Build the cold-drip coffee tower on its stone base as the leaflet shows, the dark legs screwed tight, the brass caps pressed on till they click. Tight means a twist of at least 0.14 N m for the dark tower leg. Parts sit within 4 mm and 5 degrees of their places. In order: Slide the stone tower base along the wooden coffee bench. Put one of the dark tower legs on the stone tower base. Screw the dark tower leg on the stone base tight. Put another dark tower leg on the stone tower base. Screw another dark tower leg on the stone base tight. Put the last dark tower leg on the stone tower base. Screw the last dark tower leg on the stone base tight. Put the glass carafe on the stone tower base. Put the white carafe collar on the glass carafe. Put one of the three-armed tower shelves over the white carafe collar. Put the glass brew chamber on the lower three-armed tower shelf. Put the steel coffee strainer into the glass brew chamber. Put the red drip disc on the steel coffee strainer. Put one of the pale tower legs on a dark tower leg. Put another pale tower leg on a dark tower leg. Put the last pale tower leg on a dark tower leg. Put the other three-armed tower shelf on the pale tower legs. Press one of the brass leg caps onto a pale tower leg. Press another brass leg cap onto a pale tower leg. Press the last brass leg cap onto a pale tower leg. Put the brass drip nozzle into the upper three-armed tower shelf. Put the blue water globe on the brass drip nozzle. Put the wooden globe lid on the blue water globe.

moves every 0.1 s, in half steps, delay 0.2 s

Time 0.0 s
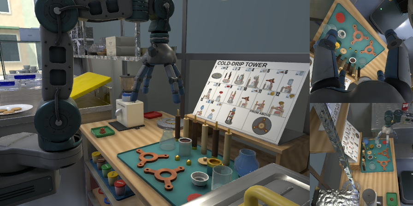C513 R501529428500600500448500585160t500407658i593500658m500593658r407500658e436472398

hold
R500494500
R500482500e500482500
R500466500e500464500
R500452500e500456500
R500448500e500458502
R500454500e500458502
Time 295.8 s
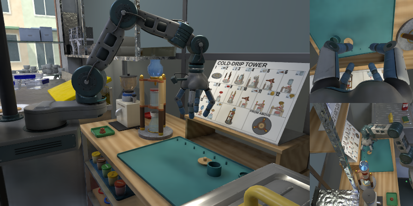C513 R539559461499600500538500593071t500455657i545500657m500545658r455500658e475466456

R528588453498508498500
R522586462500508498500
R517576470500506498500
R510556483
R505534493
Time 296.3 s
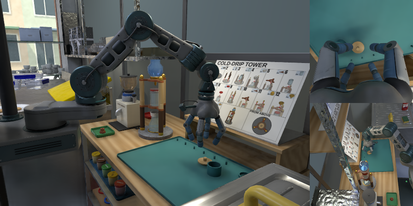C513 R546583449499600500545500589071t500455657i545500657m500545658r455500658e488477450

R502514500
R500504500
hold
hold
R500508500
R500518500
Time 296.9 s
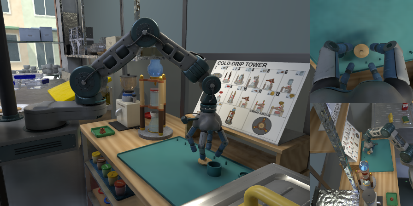C513 R547589447500600500545500589071t500455657i545500657m500545658r455500658e490480449

R500532500
R500542500
R500538500
R500526500t500506500i494500500m500493500r507500500
R500512500t500512500i488500500m500487500r513500500
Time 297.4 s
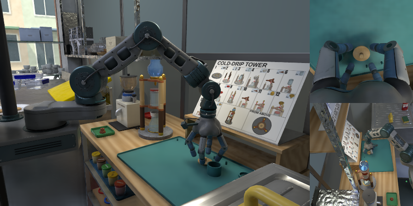C513 R547596447499600500545500589071t500455657i545500657m500545658r455500658e493484449

R500506500t500512500i488500500m500487500
Rt500502499i496500499m500493498r504500499
Rt500504498i492500497m500487496r508500497
Rt500506498i489500496m500484495r511500496
hold
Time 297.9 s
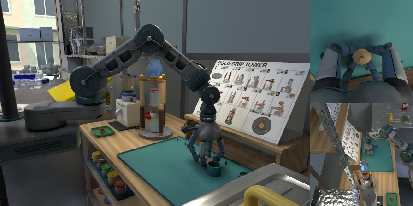C513 R548598448501600501545499589056t500465657i536500658m500540658r464500658e494485449

R498502498m500489497
R498490498
R496474500
R493446511t500505498
R488422523
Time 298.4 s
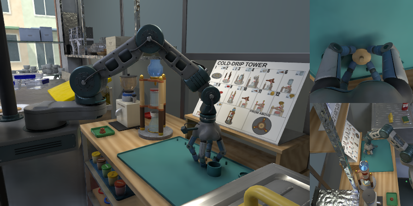C513 R547597447500600500545500589050t500466657i535500657m500535657r465500657e493483449

R481408536
R474404545
R471404549
R469406553
R467408555
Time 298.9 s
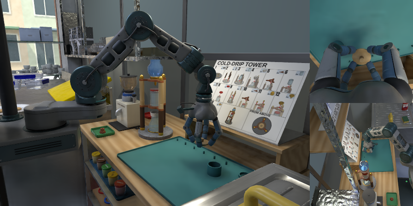C513 R542573456501600500546500589050t500466657i535500657m500535657r465500657e480470455

R468410559
R468410559
R466412562
R466412562
R464414564e455484531
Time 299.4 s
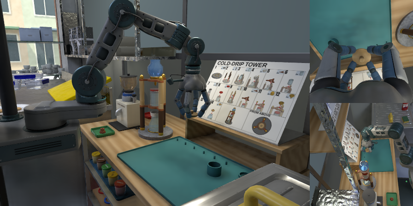C513 R534551470501600500546500589050t500466657i535500657m500535657r465500657e465461462

R464416564
R464416566
R464416566
R462418566
R461420568
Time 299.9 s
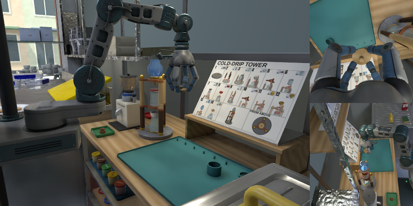C513 R524528487501600500546500589050t500466657i535500657m500535657r465500657e453457468

R461420570
R463422570
R461424572
R459428574
R458432579
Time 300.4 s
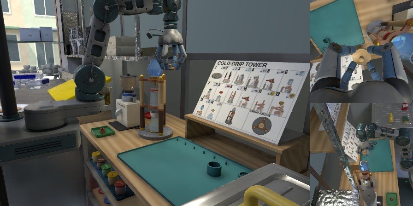C513 R514507505500600500546500589050t500466657i535500657m500535657r465500657e449457476

R456440581
R456454579
R463482568
R471510551
R485526530
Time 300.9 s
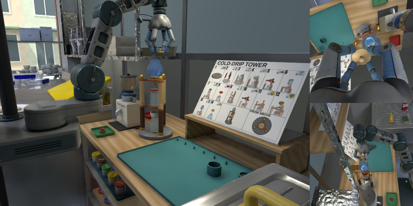C513 R502491525500600500546500589050t500466657i535500657m500535657r465500657e450460488

R493526511
R498518502
hold
hold
hold
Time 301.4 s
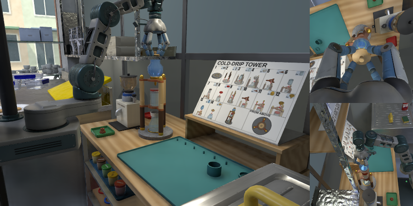C513 R498497530500600500545500589050t500466657i535500657m500535657r465500657e447459488

R502504500
R502512500
R502518500
R502520500
R500518500
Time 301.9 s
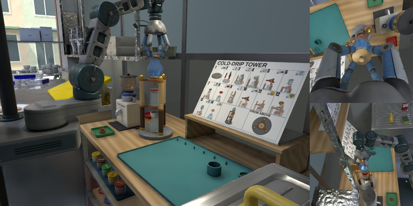C513 R499499530500600500545500589050t500466657i535500657m500535657r465500657e447458487

R500514500
R500506500
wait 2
Rt500504499i493499498m500492498r508499498
R500498500t500501499i498500499m500497499r503500499
Rt500499500i501500500m500501500r499500500
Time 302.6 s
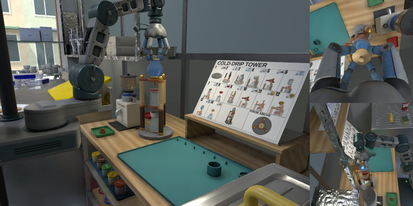C513 R499502531500600500545500589050t500466657i535500657m500535657r465500657e446458487

R500498500t500497500i503500500m500503500r497500500
R498488498t500495500i505500500m500505500r495500500
R496474496t500492501i507500500m500507500r492500500
R485456487t500494501i505500500m500505500r494500500
R467446473
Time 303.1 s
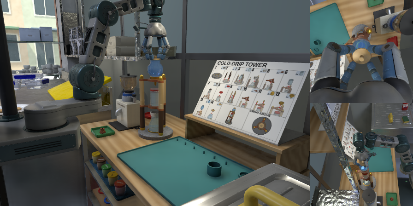C513 R498498530500600500545500589063t500459657i541500657m500542657r459500657e446458487

R443456455r499500500
R426476443
R417496436
R417510434
R424520439
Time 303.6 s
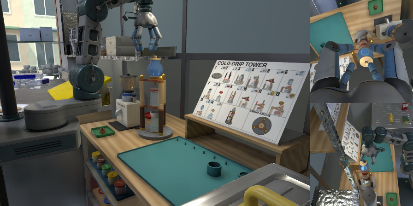C513 R481491516501600500546499589067t500457658i543500657m500543657r457500657e432454476

R432524446
R452520463
R472512477
R487506491
hold
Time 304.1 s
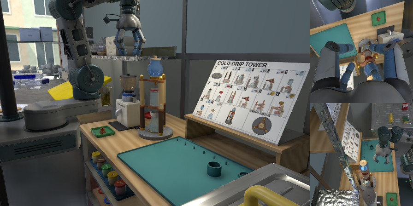C513 R468495506501600500546499589067t500457658i543500657m500543657r457500657e416456462

hold
hold
hold
hold
hold
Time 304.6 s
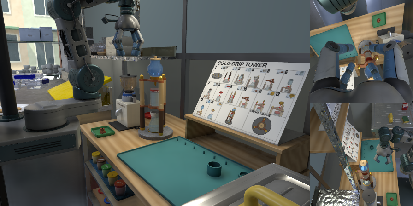C513 R468495506500600500545500589067t500457658i543500657m500543657r457500657e416456462

hold
hold
hold
hold
hold
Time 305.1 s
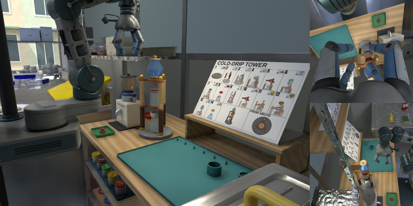C513 R468495506500600500545500589067t500457658i543500657m500543657r457500657e416456462

done
